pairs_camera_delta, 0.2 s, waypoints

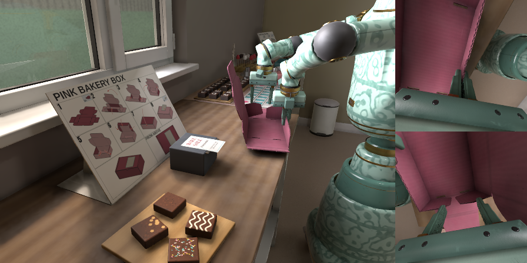R 275 -135 1176, -1 92 40, -98 -9 17, 66. L 341 -38 1045, 5 85 52, 98 5 -18, 3. Base. Camera 425, 0 -92 -39

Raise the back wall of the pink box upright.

R: position x=+17 y=+7 z=-2 rotation rx=+0.1 ry=+0.2 rz=-0.8 grip=-6 | L: position x=-1 y=+6 z=+3 grip=-2 | base forward=+0 left=+0 turn_left=+0.0
